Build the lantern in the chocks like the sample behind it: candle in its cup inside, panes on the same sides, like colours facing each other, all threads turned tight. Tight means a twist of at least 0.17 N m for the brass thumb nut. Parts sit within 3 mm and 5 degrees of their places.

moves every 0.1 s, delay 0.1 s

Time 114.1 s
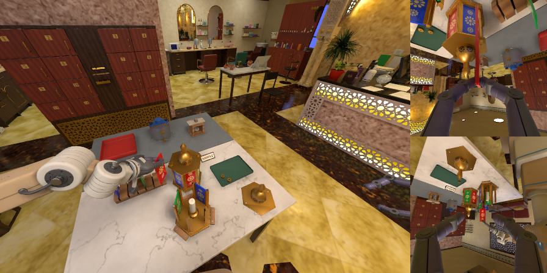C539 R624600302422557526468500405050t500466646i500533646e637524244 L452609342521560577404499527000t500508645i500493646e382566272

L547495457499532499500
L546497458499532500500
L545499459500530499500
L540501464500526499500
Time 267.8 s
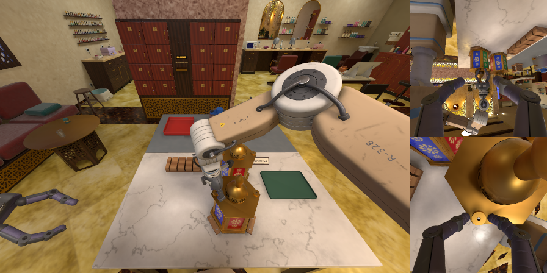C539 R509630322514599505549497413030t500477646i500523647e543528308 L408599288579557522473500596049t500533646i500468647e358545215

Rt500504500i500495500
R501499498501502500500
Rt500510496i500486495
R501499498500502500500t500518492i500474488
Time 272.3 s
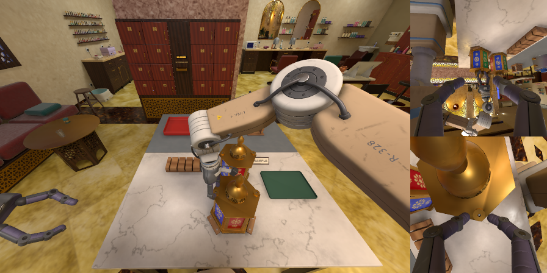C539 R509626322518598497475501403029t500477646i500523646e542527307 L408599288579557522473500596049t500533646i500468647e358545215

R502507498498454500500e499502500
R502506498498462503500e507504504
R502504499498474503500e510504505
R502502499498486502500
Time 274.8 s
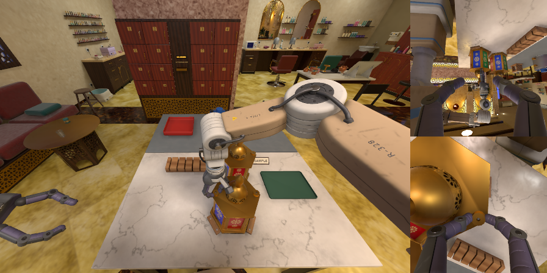C539 R509630321506600499407505463017t500483645i500516645e552535312 L408599287579557522473500596049t500533646i500468647e358545215

R502498499504557500500e499501500
R502499499503558500500e498503500
R502499499503557500500e496500499
R502498499503557500500
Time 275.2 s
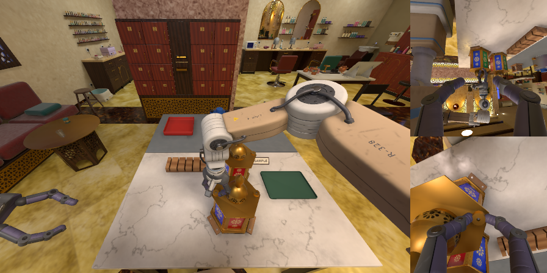C539 R509630321506600500411505546017t500483645i500516645e553536313 L408599287579557522473500596049t500533646i500468647e358545215

R502498499503556500500e500507501
R502499499502546500500
R502499498502534500500e497499499
R502498498501519500500
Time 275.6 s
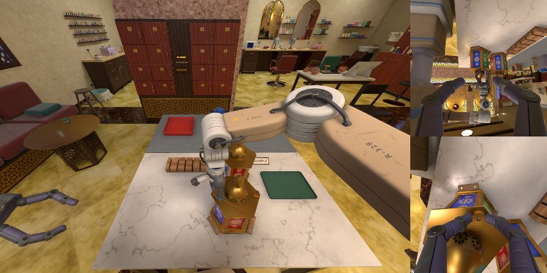C539 R509630321506600499467502594017t500483645i500516645e553538313 L408599287579557522473500596049t500533646i500468647e358545215

R502498498500506500500
R502499499500501500500
hold
Rt500518492i500474487
R502498499500498500500t500506498i500490497
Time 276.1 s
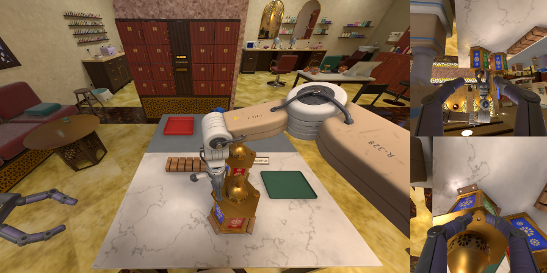C539 R509630321506600500478502598017t500483645i500517646e553537313 L408598287579557522473500596049t500533646i500468647e358545215

R502498499500495500500t500499500i500501500
R502496499499486500500t500497500i500503500
R502494499499475500500t500497500i500503500
R501491499498463500500e495486497
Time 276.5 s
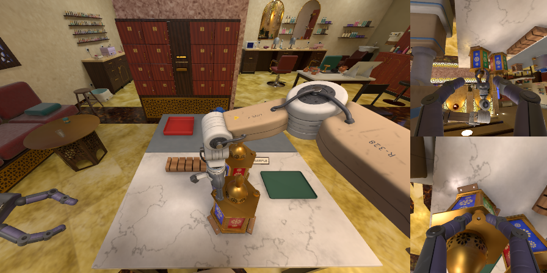C539 R510629322506600499469502595022t500481646i500519646e553536313 L408598287579557522473500596049t500533646i500468647e358545215

R500490499498455500500e495482496
R501492499498452500500t500499500e495485496
R502495499497451500500t500498500i500501500e494489496
R501497499497450500500i500502500e494490496
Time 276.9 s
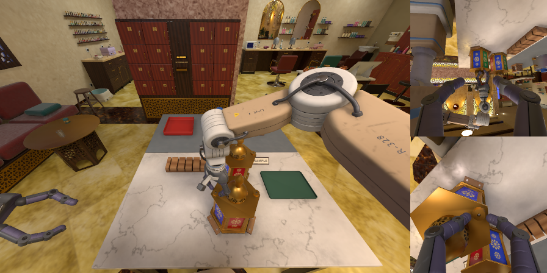C539 R509626322506600501418505557025t500479646i500521646e552530312 L408599287579557522473500596049t500533646i500468647e358545215

R501499499497449500500
R501499499497449500500t500499500
R501499499496450500500
R501499499494451499500e487492494
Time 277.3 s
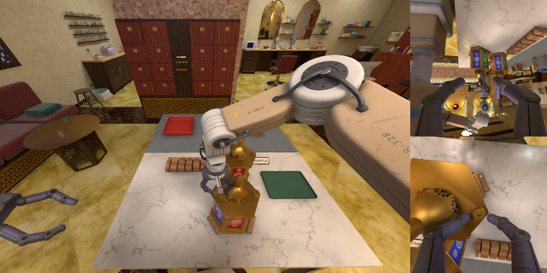C539 R509626322506600500401506484029t500477646i500522646e550525310 L408598288579557522473500596049t500533646i500468647e358545215

R501499500493450497500e484497494
R500502500493450495500e482511497
R500506499493452494500e480519498
R500507498494456494500e480519497
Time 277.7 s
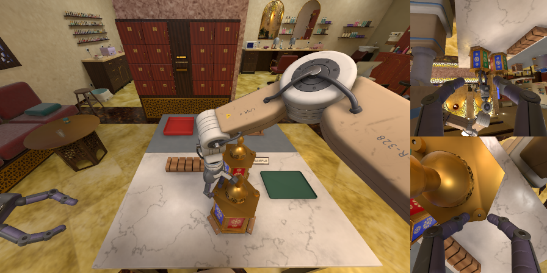C539 R509626322512599496440504420029t500477646i500523646e544525308 L408599288579557522473500596049t500533646i500468647e358545215

R501506497496462495500e483514496
R501504498498473498500
R501502499500484499500
R502500499500493500500
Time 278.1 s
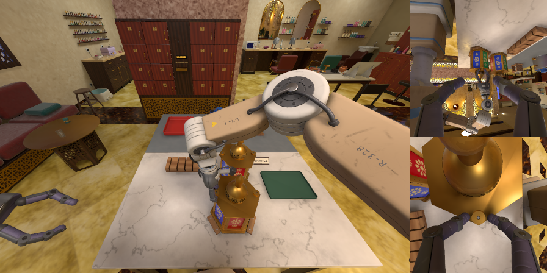C539 R509629322520598499491500400029t500477646i500523646e539530307 L408599287579557522473500596049t500533646i500468647e358545215

R502499499
R502499499500500500500
hold
Rt500504500i500496500
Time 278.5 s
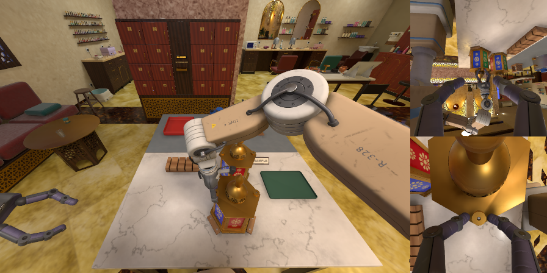C539 R509630322520598500497500400029t500477646i500523646e538530307 L408598288579557522473500596049t500533646i500468647e358545215

R501499498500501500500
R501499498500502500500t500504500
Rt500504500i500496500
R501498498500501500500t500499500i500496500
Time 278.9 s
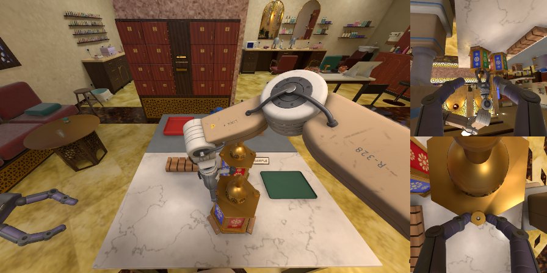C539 R509630322521598499496500400023t500480646i500519646e538530307 L408598288579557522473500596049t500533646i500468647e358545215

R502498498500502500500t500504499i500495499
R502499499501503500500t500514495i500482493
R502499499501508500500t500524489i500471484
R502499499501517501500t500525487i500467481
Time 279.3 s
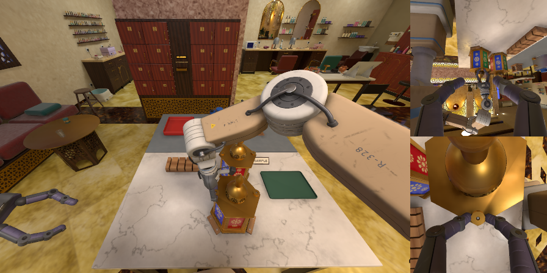C539 R509630321521598499493501400019t500481646i500517646e538531307 L408598288579557522473500596049t500533646i500468647e358545215

R502499499503532504500t500526487i500466481
R502498499505544506500t500525488
R503498498507551507500
R503498498509553506500
